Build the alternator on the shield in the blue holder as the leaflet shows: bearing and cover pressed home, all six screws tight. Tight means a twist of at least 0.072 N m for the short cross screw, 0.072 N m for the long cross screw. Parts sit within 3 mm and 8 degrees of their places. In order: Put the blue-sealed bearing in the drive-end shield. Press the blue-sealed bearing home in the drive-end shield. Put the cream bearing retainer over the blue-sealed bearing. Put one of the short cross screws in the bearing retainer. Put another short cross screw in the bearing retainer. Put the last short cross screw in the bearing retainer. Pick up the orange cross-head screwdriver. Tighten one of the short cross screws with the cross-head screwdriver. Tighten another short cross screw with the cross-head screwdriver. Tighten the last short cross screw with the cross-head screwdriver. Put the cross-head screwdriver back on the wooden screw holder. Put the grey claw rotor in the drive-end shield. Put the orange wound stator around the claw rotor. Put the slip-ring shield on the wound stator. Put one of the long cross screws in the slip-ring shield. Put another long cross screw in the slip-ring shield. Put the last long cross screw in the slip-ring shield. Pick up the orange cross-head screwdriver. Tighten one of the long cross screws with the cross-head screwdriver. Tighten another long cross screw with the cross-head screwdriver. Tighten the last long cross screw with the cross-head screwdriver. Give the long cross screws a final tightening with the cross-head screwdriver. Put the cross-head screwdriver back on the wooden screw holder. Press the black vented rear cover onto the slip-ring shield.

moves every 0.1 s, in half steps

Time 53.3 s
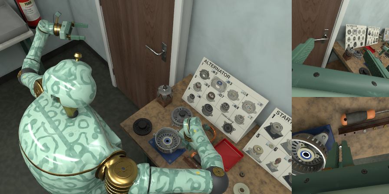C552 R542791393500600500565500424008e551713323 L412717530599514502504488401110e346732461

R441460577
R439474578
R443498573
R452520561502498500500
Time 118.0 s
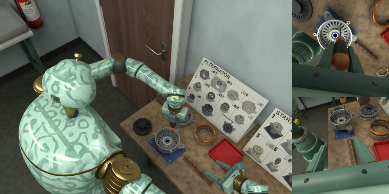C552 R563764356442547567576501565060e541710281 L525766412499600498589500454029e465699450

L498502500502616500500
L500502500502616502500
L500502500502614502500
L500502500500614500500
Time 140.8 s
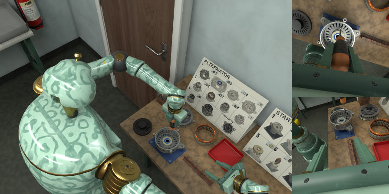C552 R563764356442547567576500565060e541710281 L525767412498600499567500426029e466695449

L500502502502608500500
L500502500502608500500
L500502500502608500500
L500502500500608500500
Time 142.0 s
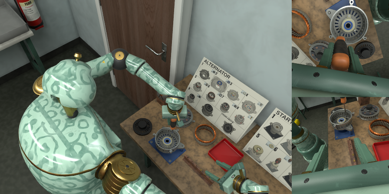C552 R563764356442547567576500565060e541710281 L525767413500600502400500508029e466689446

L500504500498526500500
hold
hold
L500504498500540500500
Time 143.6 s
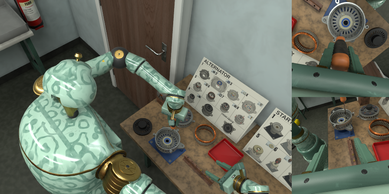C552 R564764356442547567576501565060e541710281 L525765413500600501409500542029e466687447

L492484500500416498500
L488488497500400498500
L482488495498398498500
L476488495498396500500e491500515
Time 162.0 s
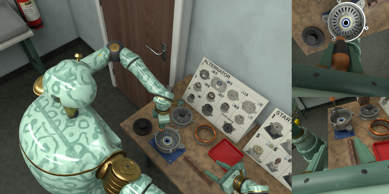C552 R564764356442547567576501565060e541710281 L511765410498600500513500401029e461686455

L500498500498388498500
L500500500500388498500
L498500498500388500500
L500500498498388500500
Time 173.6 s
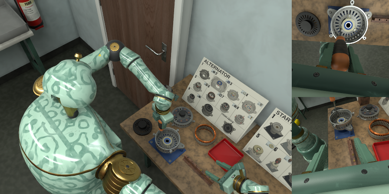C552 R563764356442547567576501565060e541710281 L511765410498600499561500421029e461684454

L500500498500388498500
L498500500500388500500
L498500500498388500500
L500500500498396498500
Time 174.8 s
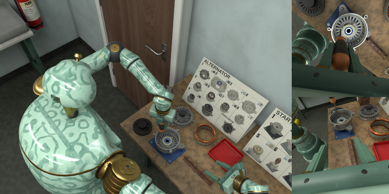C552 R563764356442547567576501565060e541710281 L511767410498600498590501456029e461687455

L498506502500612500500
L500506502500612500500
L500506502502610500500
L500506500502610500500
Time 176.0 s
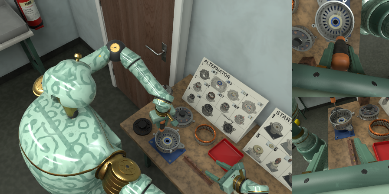C552 R563764356442547567576500565060e541710281 L511767410499600503407500463029e462681451

hold
hold
R489498515502500500500 L500502500500496500500
R478498535506498502503 L500498500500490498500
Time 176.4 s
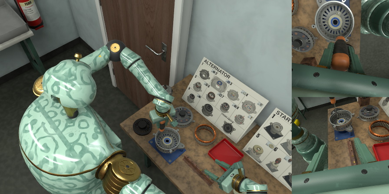C552 R562764358442546567576500565060e541710281 L511767410498600503407500462029e462681451

R464494558510498507500 L500484500498488498500
R451492573513498511494 L500470500498490500500
R445490583515498515500 L498460500
R443490583517498515493e510524533 L500456498500498500500
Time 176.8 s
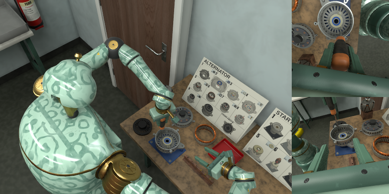C552 R552762374437534570575500567054e542715285 L511761410499600502410500457029e461678452

R447492579517498513500e510522535 L504456496496492500500
R452492571513498511500 L510458493490482501500
R465496554510500507500 L519472485480470505500
R478496535506500504500 L529488480474460504500
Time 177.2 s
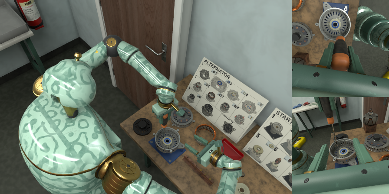C552 R543761388434523572574499567055e544719292 L514753408497600491418492443029e460676453

R489498515 L534500476468450506500
L534504474462442506500
L534506474460438506500
L534510476460438506500
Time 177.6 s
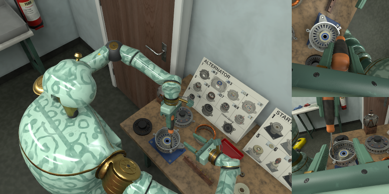C552 R542761389434522572574500568055e544720293 L522754402502593464450469419029e460686457

L531512478460438506500
L529514480460436506500
L529514482459436508500
L529516482457438507500
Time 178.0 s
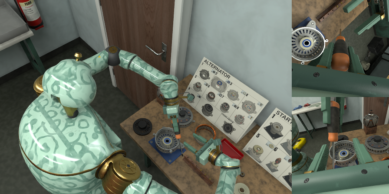C552 R542761389434523572574500568055e544720293 L529758398519580443492443418029e456699463

L527520484458438505500
L525524488460438506500
L521526489464444506500
L516528493468452504500
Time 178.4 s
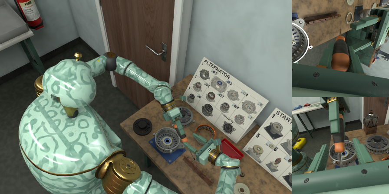C552 R542761389434523572574500568055e544720293 L534763396543564436527423442029e450712467

L510526495474462502500
L506522496482472501500
L504516498488482501500
L500510498494490502500
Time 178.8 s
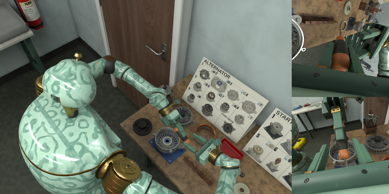C552 R542761389434522572574500568055e544720293 L536768396554557438538418458029e448718467

L500502498498496500500
hold
hold
L498500500
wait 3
R498498500 L498498500500498500500
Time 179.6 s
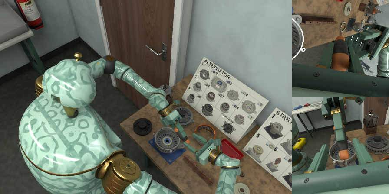C552 R542761389434522572574500568055e544720293 L536768396554557438538418458029e447718467

hold
L500498500
hold
hold
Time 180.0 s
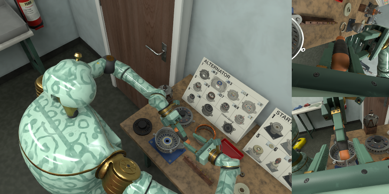C552 R542761389434522572574500568055e544720293 L536768396555557439539418458029e448718467

R492506507
R483514517502500498500
R479516521502498498500
R481514519
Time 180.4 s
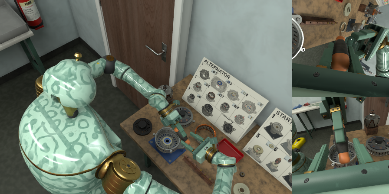C552 R539763392434522572573498568055e544722295 L536768396555557439539418458029e448718467

R481514517
R483512517
R485510515
R487508513
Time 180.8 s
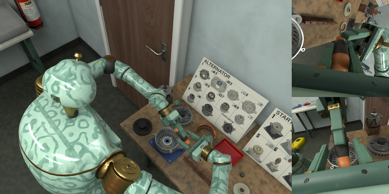C552 R536767396434522572573499568055e544724297 L536768396555557439539418458029e448718467

R492504507
hold
R498500500
R500500500500500500460
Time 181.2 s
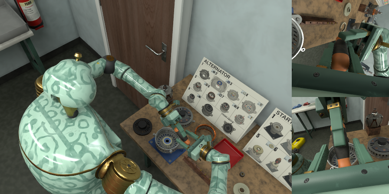C552 R535767396434522572573499568052e544725298 L536768396555557439539418458029e448718467

R500500500500500500460
R500498500500500500463
hold
hold
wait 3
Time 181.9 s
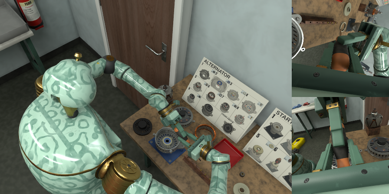C552 R535767397434522572573499568033e544725298 L536768396555557438539418458029e448718467

L500500500500500500527
hold
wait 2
L498498500
hold
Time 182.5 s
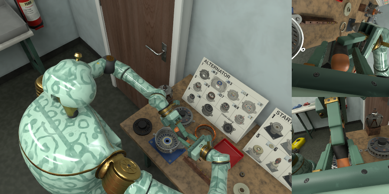C552 R535767397434522571573499568033e544725298 L536768396555557438539418458056e448718467

hold
R498500500
hold
L494494506
L483484517
L474474528
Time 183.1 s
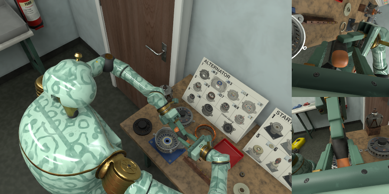C552 R535767396434522571573499568033e544725298 L535767398555557439539418458056e446717469

L470468534
L468466536
L468468536500502498500
R506506496498500498500 L471474546504504496500
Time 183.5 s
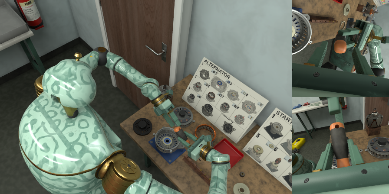C552 R535767396434522571573499568033e544725298 L527759407555556438538417458056e438713476

R521520491496502496500 L474486565510508493500
R537540486491504491500 L477494581517512487507
R549560483483504485500 L476500593523516481500
R557572479475506478500 L478502599527520478517
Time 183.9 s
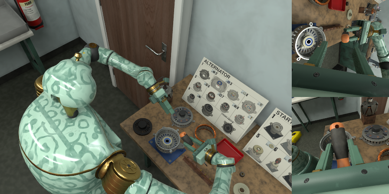C552 R544778393438534570575499566033e544726300 L522758425556559442524421443056e427712483

R561580478471508476500 L478506599530524476500
R561584478470510474500 L480508595534526474526
R557588477468510474500e508496527 L482510591534526474500
R549588479469508476500 L482512589534524474509
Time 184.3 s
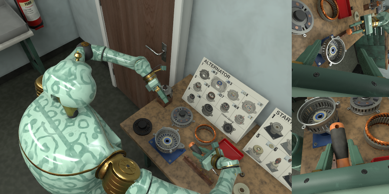C552 R555794389449557565578500562033e545726305 L518759443556561445500433426082e417713486

R537584484475506480500 L483516587534524474500
R525572490481506487500 L483518585534524474510
R512554495489504491500 L485518585534526472500
R504538496 L485524587534526472509
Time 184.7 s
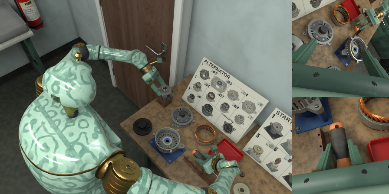C552 R561811387458570557581500559033e545730311 L514764464560563450471459413110e411715487

R500530498 L485530587534524474500
R498524500 L482540589534522474500
R498522500 L483548587532522476500
R500516500 L485558575527520480500
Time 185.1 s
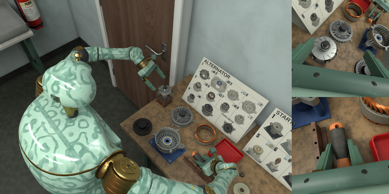C552 R561816387458570557581500559033e543733314 L511773483564562455451487414110e409720486

L491564556521516483500
L496558534515510489500
L499544516510506493500
L500526504
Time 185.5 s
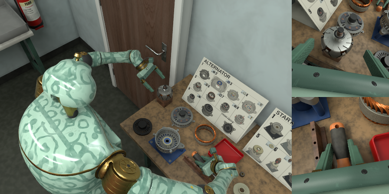C552 R561816387458570557581500559033e543734315 L510784490565561456444500417110e413727483

hold
hold
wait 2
L500500500
R498502500498500500518
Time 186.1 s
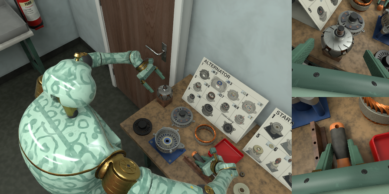C552 R561816387458570557581500559033e543734315 L510785490566562456445500417110e413727482

hold
R498500500500500500500
hold
hold
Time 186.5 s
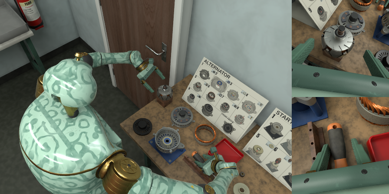C552 R562816388459571558581499559048e543734315 L510785490565562456445500417110e413727482

R490502493
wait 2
R495484486
R499466480
R501450484498500502500
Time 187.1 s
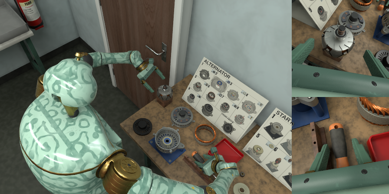C552 R562813386459571558581499559050e544732312 L510785490565562456445500417110e413727482

R498452504
R484454537500502502500
R472450564502504502500
R463448580502508500500
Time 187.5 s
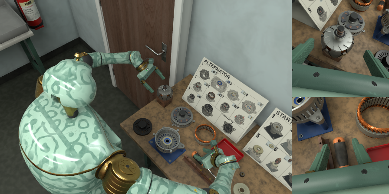C552 R559803393459570558582500557051e546726310 L510785490565562456445500417110e413727482

R457448585502510502503
R456448589504510502500e512480533
R458450592504510500500
R456454591504512500500
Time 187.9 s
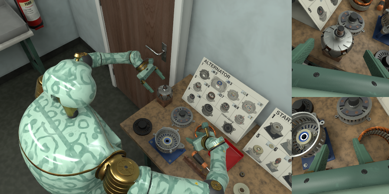C552 R550792412463569562586500551054e549722317 L510785490566562456445500417110e413727482

R454454591504514502503
R456454589504514502500
R456458591504512500500
R456460593504512500500
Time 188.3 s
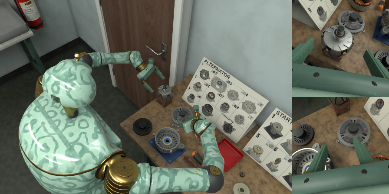C552 R542784429468568566590500543057e549719329 L510785490566562456445500417110e413727482

R456460593504514500503
R456462591504514500500
R454464593504512500500e483466585
R454470595502510500500e474468591
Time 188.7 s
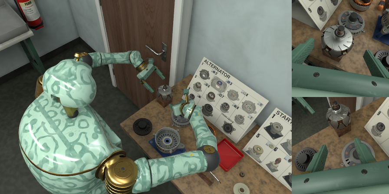C552 R532776449474566571594500535060e547713346 L510785490566562456445500417110e413727482

R454476593502510500500e466476590
R457486587502508500500e459490584
R463496578502508500500
R475512553
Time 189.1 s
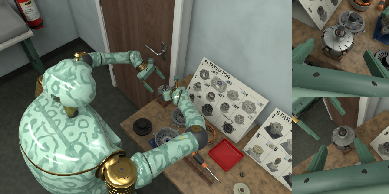C552 R522772469478565573596500529060e539710364 L510785490566562456445500417110e413727482

R488522527
R497518510502502500500
hold
hold
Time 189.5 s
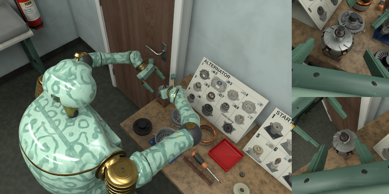C552 R520776475479564574596500527060e535713368 L510785490565562456445500417110e413727482

hold
hold
hold
R502500498
hold
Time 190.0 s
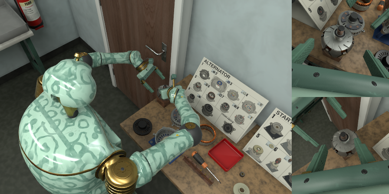C552 R520776475479564574596500527060e535713368 L510785490566562456445500417110e413727482

hold
hold
R499512514 L514510493
R500526528 L529522488
R498534534 L535530486
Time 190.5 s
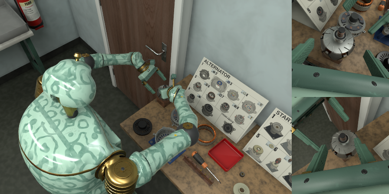C552 R520778478479564574596500527060e532717370 L513787488565562456445500417110e417729481

R498532534 L533530486
R496528530 L527526486
R497522524 L521520487
R497518520 L519518487
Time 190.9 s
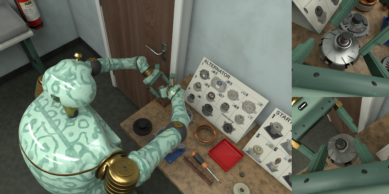C552 R520785484479564574596501527060e522724377 L519793486566561456445500417110e425732476

R495518518 L515518489
R495512510 L508512493
hold
hold
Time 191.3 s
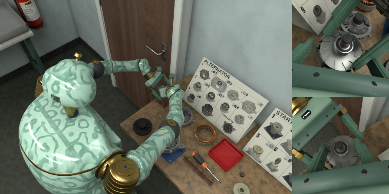C552 R519787487479564574596500527060e516727380 L521796484566562456445500417110e428733474

hold
hold
R500498500500500500460 L500498500500500500460
R500498500500500500460 L500498500500500500460
R500498500500500500460 L500498500500500500460
